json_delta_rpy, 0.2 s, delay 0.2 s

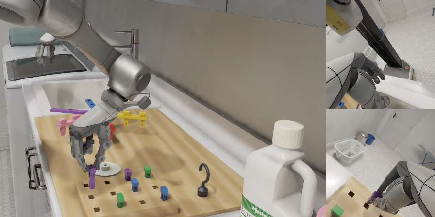R 373 -490 128, 1 0 -100, -100 -4 -1, 1, tips 16 38 134, 18 62 136, 7 47 75, -11 44 66. L 443 485 187, 0 0 -100, 73 69 0, 38, tips 14 -23 134, 26 -77 136, 7 -77 136, -11 -43 71. Base. Camera 146 -1330 541, 42 86 -30, 90 -42 4

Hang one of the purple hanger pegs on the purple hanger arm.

{"right": {"position": {"x": 3.8, "y": 58.0, "z": 5.7}, "rotation": {"roll": 0.2, "pitch": 0.0, "yaw": 5.2}, "grip": 0.00, "middle": {"middle_x": 0.0, "middle_y": 0.0, "middle_z": -1.1}, "ring": {"ring_x": 0.0, "ring_y": 0.0, "ring_z": -1.0}}, "left": {"position": {"x": 0.3, "y": 0.3, "z": -0.2}}}
